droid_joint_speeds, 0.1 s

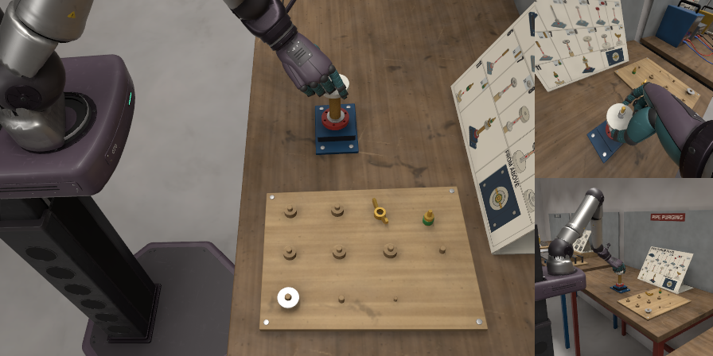R joints -17 44 21 111 88 -51 -3, 528 181 987, 36 22 -91, 52 -86 0, 35, tips 15 11 124, 15 78 125, 7 45 63, -10 43 56, -22 42 51. Torso joints 802. Base. Camera 519 -558 1689, -13 59 -80, 99 5 -13

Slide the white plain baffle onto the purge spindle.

[0.02, 0.03, 0.03, -0.08, 0.16, -0.03, -0.23, 0.79, 0.000, 0.000, 0.000, 0.000, 0.000, 0.000, 0.000, 0.000, 0.000, 0.000, 0.000, 0.000, 0.000, 0.000, 0.000, 0.000, 0.000, 0.000, 0.00]
